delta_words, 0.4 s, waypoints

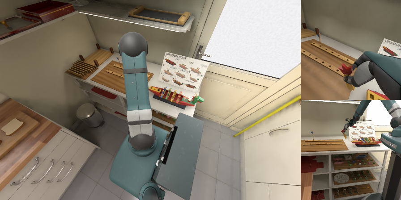R -127 659 720, -39 91 17, 40 0 92, 4, tips 15 33 124, 16 58 126, 6 45 63. Base. Head -65 55. Camera 1670, 0 82 57, 100 0 0

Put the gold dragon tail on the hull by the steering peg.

R left 1 tipaway 0 close 4t501511496i502488496m500500500 B424500500
